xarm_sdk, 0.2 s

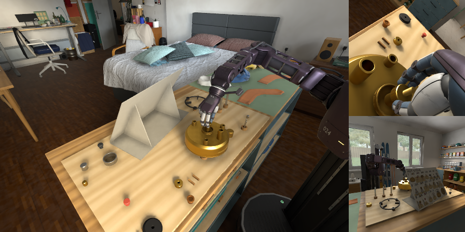R 527 -132 141, 0 0 -100, 69 72 0, 19, tips 12 25 104, 21 56 105, 5 57 105, -8 34 50, -18 33 45. Base. Camera 676 428 573, -1 -82 -58, -100 2 -1
arm.set_servo_cartesian([527.0, -131.7, 141.1, -179.9, 0.2, 136.4])
arm.set_gripper_position(205)
arm.move_thumb(12.5, 24.6, 103.9)
arm.move_index(20.7, 56.1, 105.4)
arm.move_middle(4.9, 57.2, 105.1)
arm.move_ring(-7.9, 33.7, 49.7)
arm.move_little(-17.5, 32.8, 44.9)
base.move(0.0, 0.0, 0.0)

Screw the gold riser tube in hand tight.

arm.set_servo_cartesian([526.9, -132.2, 140.6, -179.8, 0.1, 113.4])
arm.set_gripper_position(50)
arm.move_thumb(15.0, 43.4, 97.4)
arm.move_index(18.6, 44.4, 101.9)
arm.move_middle(4.6, 46.3, 101.1)
arm.move_ring(-7.9, 34.3, 48.3)
arm.move_little(-17.5, 33.8, 43.5)
base.move(0.1, 0.1, 0.0)
